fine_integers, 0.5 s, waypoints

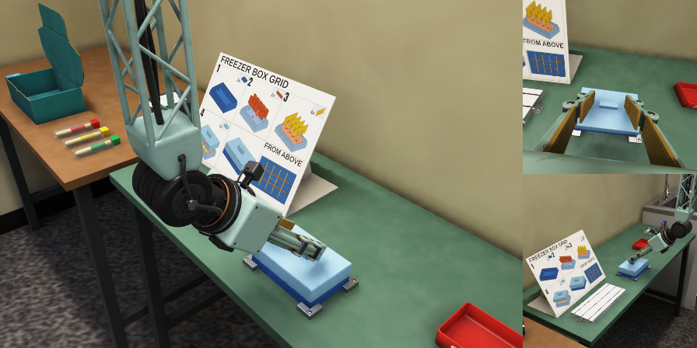R 793 239 97, 74 0 -67, 0 -100 0, 76. Base. Camera 296 -253 688, 54 65 -54, 77 -64 0
79337,23950,9718,-28705,22,-12702,7605,0,0,0

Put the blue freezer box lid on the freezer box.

74803,23981,17958,-28718,14,-12678,7602,6,-5,-2
